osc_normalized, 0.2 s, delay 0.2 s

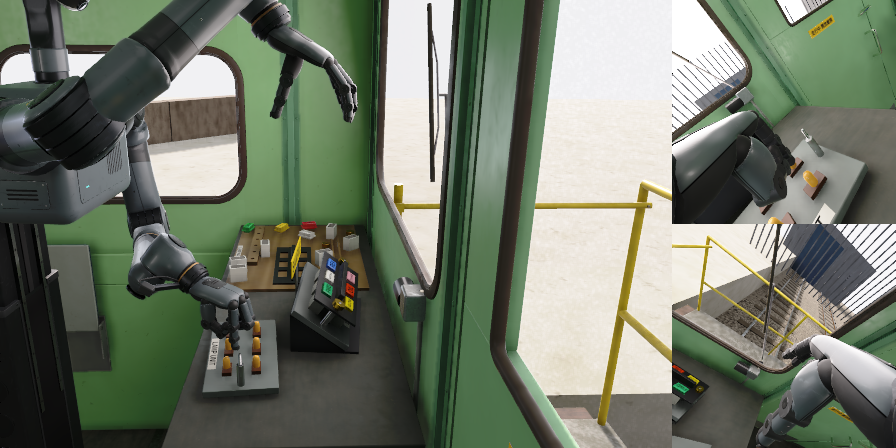R 561 -151 519, 0 0 -100, 100 0 0, 96, tips 17 -13 122, 29 106 123, 6 107 125, -18 107 121. L 410 -127 75, 30 -15 -94, -91 26 -33, 0, tips 24 -43 81, 23 -47 124, 6 -44 75, -13 -40 67. Base. Camera 655 -1095 639, -5 95 -31, 100 6 1

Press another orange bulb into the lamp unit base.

[0.000, 0.000, 0.000, 0.000, 0.000, 0.000, -1.00, 0.000, 0.000, 0.000, 0.000, 0.000, 0.000, 0.000, 0.000, 0.000, 0.000, 0.000, 0.000, -0.003, 0.000, -0.029, 0.000, 0.000, 0.000, 1.00, 0.000, 0.000, 0.000, 0.000, 0.000, 0.000, 0.000, 0.000, 0.000, 0.000, 0.000, 0.000, 0.000, 0.000, 0.000]
